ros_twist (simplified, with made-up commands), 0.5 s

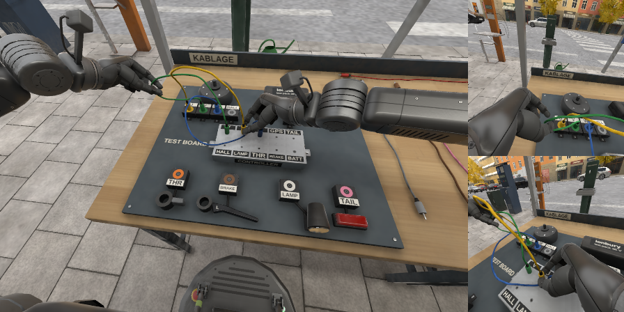R 483 28 72, -16 64 -75, 97 26 1, 1, tips 15 35 125, 16 56 126, 7 45 64, -10 43 57, -22 42 52. L 542 271 130, 23 -63 -74, -94 -34 0, 2, tips 15 -34 124, 16 -59 126, 6 -43 74, -10 -40 66, -21 -39 59. Base. Camera 149 11 417, 56 9 -82, 12 -99 -2

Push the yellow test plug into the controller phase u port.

right_twist: {linear: {x: 0.001, y: -0.003, z: -0.016}, angular: {x: 0.01, y: 0.04, z: 0.01}}
right_gripper: {position: 0.000}
right_thumb: {thumb_x: 0.003, thumb_y: 0.009, thumb_z: -0.002}
right_index: {index_x: 0.002, index_y: -0.006, index_z: -0.002}
right_middle: {middle_x: 0.000, middle_y: 0.000, middle_z: -0.002}
right_ring: {ring_x: -0.002, ring_y: 0.000, ring_z: -0.002}
right_little: {little_x: 0.000, little_y: 0.000, little_z: 0.000}
left_twist: {linear: {x: 0.000, y: 0.000, z: 0.000}, angular: {x: 0.00, y: 0.00, z: 0.00}}
left_gripper: {position: 0.002}
left_thumb: {thumb_x: 0.000, thumb_y: 0.000, thumb_z: 0.000}
left_index: {index_x: 0.000, index_y: 0.000, index_z: 0.000}
left_middle: {middle_x: 0.000, middle_y: 0.000, middle_z: 0.000}
left_ring: {ring_x: 0.000, ring_y: 0.000, ring_z: 0.000}
left_little: {little_x: 0.000, little_y: 0.000, little_z: 0.000}
cmd_vel: {linear: {x: 0.000, y: 0.000}, angular: {z: 0.000}}
